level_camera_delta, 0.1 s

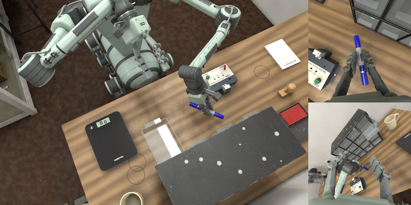R -19 596 343, 46 49 -74, -65 75 9, 70. L 194 855 295, 41 88 -23, -42 -5 -91, 17. Camera 927, -4 93 36, 100 4 0

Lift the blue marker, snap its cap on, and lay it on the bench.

R500500500 L505528501503502494483
